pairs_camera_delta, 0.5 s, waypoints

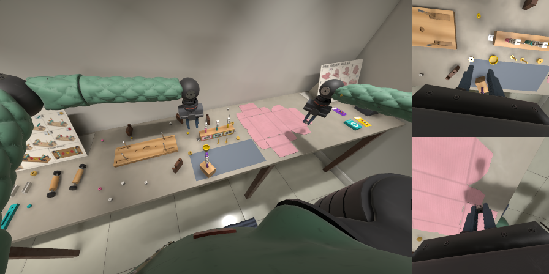R 595 -92 807, 1 65 76, 74 50 -44, 13. L -68 -58 710, 1 65 76, 99 -13 10, 31. Base. Head -17 49. Camera 695, 0 -65 -76

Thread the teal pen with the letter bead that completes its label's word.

R: position x=-126 y=-24 z=-10 rotation rx=-0.2 ry=-12.9 rz=-14.8 grip=-5 | L: position x=-100 y=+73 z=-39 rotation rx=-0.3 ry=+3.1 rz=+4.2 | head pan=+0.1 tilt=+0.0
